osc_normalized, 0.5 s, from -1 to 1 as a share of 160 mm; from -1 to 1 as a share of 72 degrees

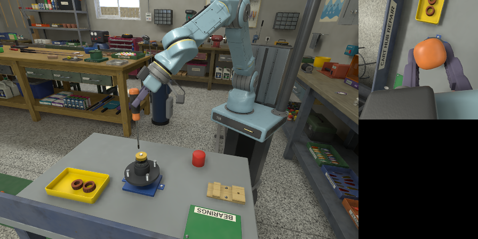R 761 36 299, 62 -24 -75, -51 -84 -15, 30. Camera 1024 470 505, -63 -63 -46, -72 70 3

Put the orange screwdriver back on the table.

[-0.133, -0.649, -0.241, 0.426, -0.132, -0.386, 1.00]
